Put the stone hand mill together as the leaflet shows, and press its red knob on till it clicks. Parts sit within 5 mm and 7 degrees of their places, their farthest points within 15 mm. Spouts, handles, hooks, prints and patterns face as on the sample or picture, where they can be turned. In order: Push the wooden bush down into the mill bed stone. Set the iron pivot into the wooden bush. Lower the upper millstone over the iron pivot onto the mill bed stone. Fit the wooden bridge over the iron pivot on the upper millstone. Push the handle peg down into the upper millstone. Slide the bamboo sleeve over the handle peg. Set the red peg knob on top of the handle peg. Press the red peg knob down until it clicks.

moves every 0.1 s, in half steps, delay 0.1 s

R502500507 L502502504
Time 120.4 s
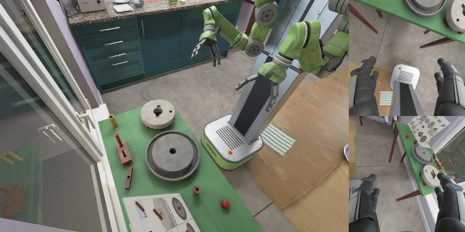C549 R544609446489558420411459482126t518426647i518574647m482574647r482426647e622605480 L586609374472595489432488572126t518574647i518426647m482426647r482574647e668590408

B503501502
B512503507
L503504503 B524506514
B535508521
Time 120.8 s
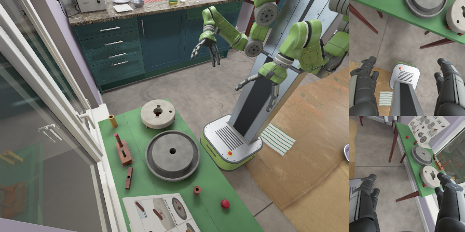C549 R542608442490558419411458481126t518426647i518574647m482574647r482426647e617605477 L585609371472595488430488571126t518574647i518426647m482426647r482574647e665590405

B544511527
B551513531
B555514533
B555514533
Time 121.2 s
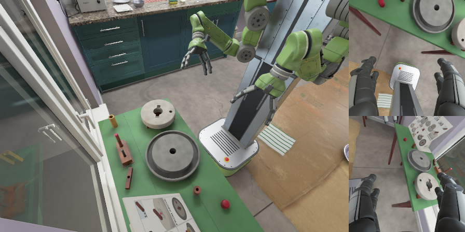C549 R528609420497559419413459474126t518426647i518574647m482574647r482426647e605605465 L576610352474596487425488565126t518574647i518426647m482426647r482574647e657590397

B553513531
R512496508 B546511529
B537511524
R495502481 B528509518
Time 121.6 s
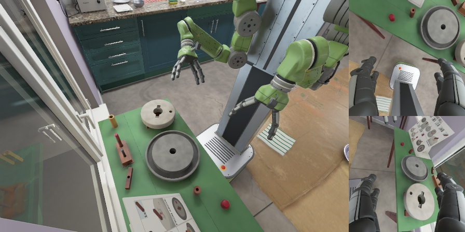C549 R517608397504558419416458465126t518426647i518574647m482574647r482426647e583605443 L572609333474595483419488557126t518574647i518426647m482426647r482574647e642590380

R482508487 B518506512
B508501505
L494494515
R506496518 L506492518
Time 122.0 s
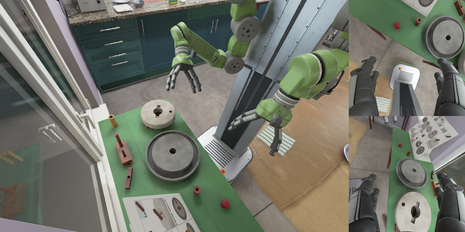C549 R512610387507559420416460463126t518426647i518574647m482574647r482426647e578606438 L568611325476596484418488556126t518574647i518426647m482426647r482574647e638591374

hold
hold
hold
hold
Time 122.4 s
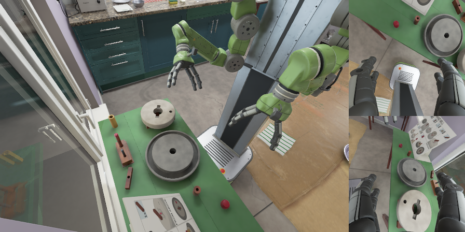C549 R513609390506558419417459464126t518426647i518574647m482574647r482426647e578606439 L569610328475595483418488556126t518574647i518426647m482426647r482574647e638591375

hold
hold
hold
R501498504 L502498499t500499500i500501500m500501500r500499500
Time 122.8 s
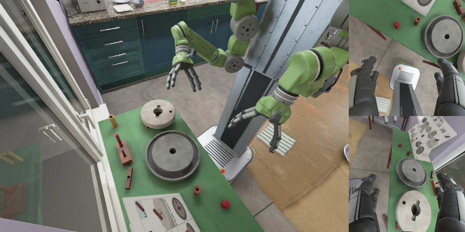C549 R512609388507558419416459464126t518426647i518574647m482574647r482426647e578606439 L568610326475595483418488556126t518574647i518426647m482426647r482574647e638591375

R494504505502500499500 L493498480493496500500t500494500i500506500m500506500r500494500
R482510509505502496500 L481496459486492501500t500488500i500512500m500512500r500488500
R463520518510504493500 L474494447483490501500t500489500i500511500m500511500r500489500
R446530529514504489500 L471494439481490502500t500491500i500511500m500511500r500489500
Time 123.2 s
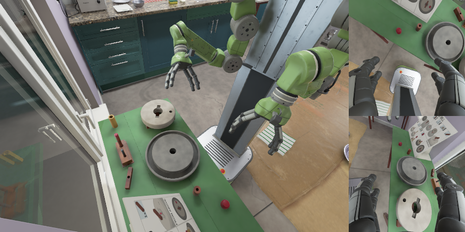C549 R509611391507561421415463463126t518426647i518574647m482574647r482426647e573607439 L565609319476594474415492553109t518563647i518437647m482437647r482563647e634592372

R434536538519504485500 L464488424474486502500t500494500i500511500m500511500r500489500
R424540546522506486500 L461482409468484502500t500495500i500511500m500511500r500489500
R423542547523508485500 L459480403467482503500t500495500i500511500m500511500r500489500
R424542546523508485500 L459478400465482504500t500493500i500511500m500511500r500489500
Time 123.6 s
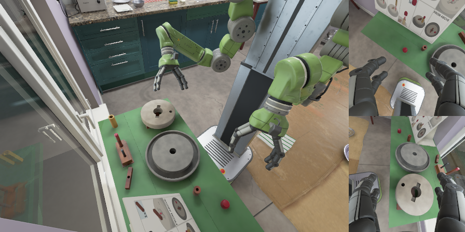C549 R493620400512571430410478462126t518426647i518574647m482574647r482426647e558603439 L557606300479586454410501543089t518555647i518450647m482450647r482550647e623595365

R424542546523508485500 L459474400464482502500t500492500i500511500m500511500r500489500
R424540546523508487500 L459472403464484502500t500492500i500504500m500504500r500496500
R432536542521506489500e429474506 L455470406462486504500t500491500i500504500m500504500r500496500
R441532535517506489500e438476505 L452468408462488504500t500492500
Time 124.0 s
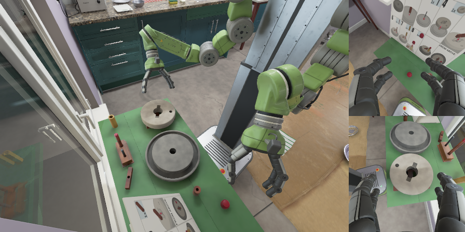C549 R477629410518579441407494464126t518426647i518574647m482574647r482426647e541596440 L548600279485571432405509531070t518545647i518459647m482459647r482541647e612597357

R459524526512504493500e457484503 L447464412462490504500t500496499i500513498m500513498r500487498
R479516516509502498500e477492503 L444464414461494505500t500499500i500501500m500501500r500499500
R492506506e493494500 L438462419459498506500t500499500
L434458427460504508500
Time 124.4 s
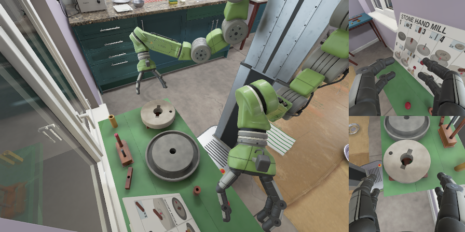C549 R471633413520582446406500465126t518426647i518574647m482574647r482426647e535593441 L535592260487550414404514522061t518540647i518463647m482463647r482537647e601597350

R503498500 L431448442456512511500
L428440459449520516500t500499500
R503500500500502500500 L422436487449530522500
L419436509450540523500
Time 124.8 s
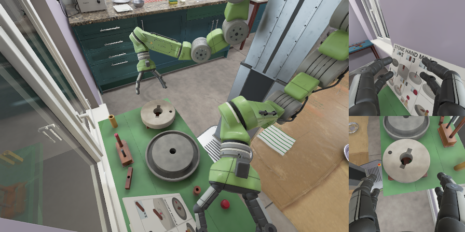C549 R471633413519582446406500466126t518426647i518574647m482574647r482426647e535593441 L519580250472517405405513530062t518539647i518461647m482461647r482539647e596599347

R503498500500500500500 L419442527455550524500
L426450534463554521500
L454468528475542514500
L481486517488526507500
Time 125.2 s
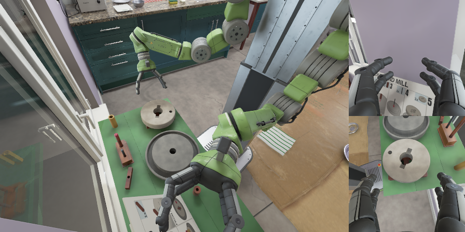C549 R471633413520582446406500466126t518426647i518574647m482574647r482426647e535593441 L503568256443489419418511556062t518539647i518461647m482461647r482539647e599601348

L495494509492516503500
L496494508494514502500
L496494508496514501500
L495494506497514502500
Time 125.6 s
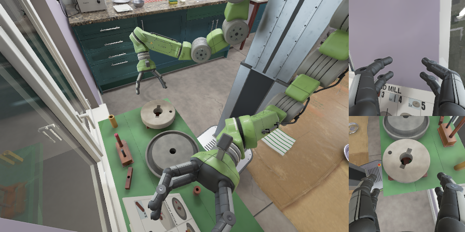C549 R471633413520582446406500466126t518426647i518574647m482574647r482426647e535593441 L501567258435485426424513564062t518539647i518461647m482461647r482539647e601601348

L493496508497512502500e505488496
L493494508496512501500
L492496506496514501500
L491500505496514501500
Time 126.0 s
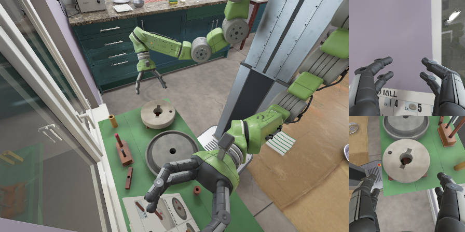C549 R471633413520582446406500466126t518426647i518574647m482574647r482426647e535593441 L499566259429482432430514570062t518539647i518461647m482461647r482539647e602599348

L495494506495512504500
L503488508495512504500
L504492515497518500500
L500496523499524496500e514382502
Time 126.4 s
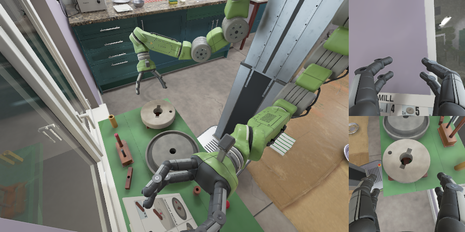C549 R471633413520582446406500466126t518426647i518574647m482574647r482426647e535591441 L498565260424478438435515575062t518539647i518461647m482461647r482539647e604582349

L495502529500528493500
L492502526500528493500
L495500519501524494500e502482493
L495502516501522494500
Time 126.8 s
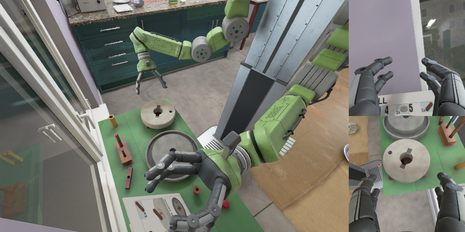C549 R471633413520582446406500466126t518426647i518574647m482574647r482426647e535592441 L496566266414481452449518584062t518539647i518461647m482461647r482539647e606571349

L498506527501528492500e505502494
L502516549503540480500e509502495
L510536563508548468500e510502493
L521548567512548456500e508498491
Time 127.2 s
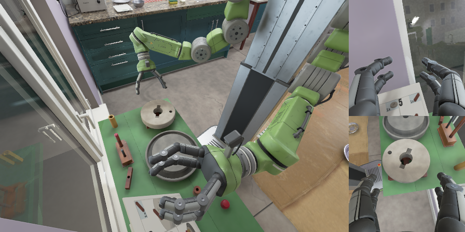C549 R471633413520582446406500466126t518426647i518574647m482574647r482426647e535593441 L495569274404492474473521594062t518539647i518461647m482461647r482539647e607572348

L531564567513544445500e505496491
L543574560514536439500e501496492
L553576550513528435500e498498491
Re500500500 L565574538510520434500e495504491
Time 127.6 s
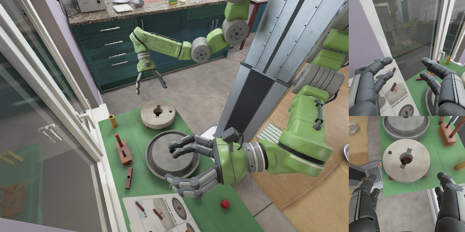C549 R471633413520582446406500466126t518426647i518574647m482574647r482426647e535593441 L502585288405532503508514599062t518539647i518461647m482461647r482539647e609571347

L571568526507512434500
L571560516505504441500
L565548508503500448500
L551544504500500460500
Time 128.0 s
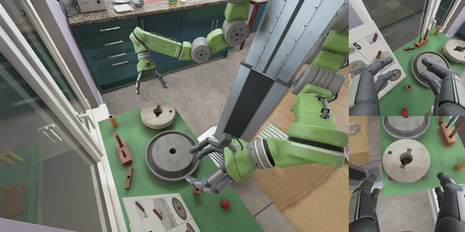C549 R471633413520582446406500466126t518426647i518574647m482574647r482426647e535593441 L517601293429569511518503598062t518539647i518461647m482461647r482539647e609571346

L534544502499500473500
L517558502500500487500
L507570502
L502578503
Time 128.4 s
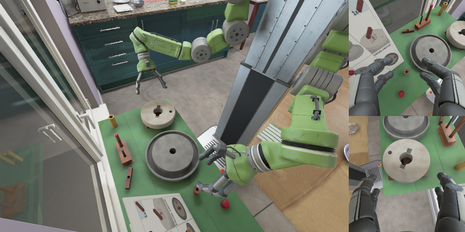C549 R471633413520582446406500466126t518426647i518574647m482574647r482426647e535593441 L524613293442580511518500598062t518539647i518461647m482461647r482539647e608572346

L503572500
L501552502
L503530500
L501512502
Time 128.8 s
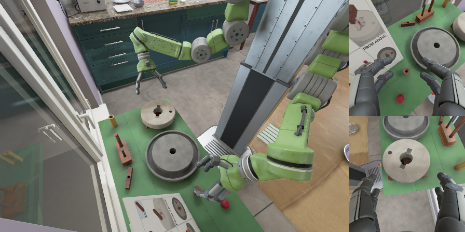C549 R471633413520582446406500466126t518426647i518574647m482574647r482426647e535593441 L524626293442580511518500598062t518539647i518461647m482461647r482539647e609577347

hold
L501500502
hold
hold
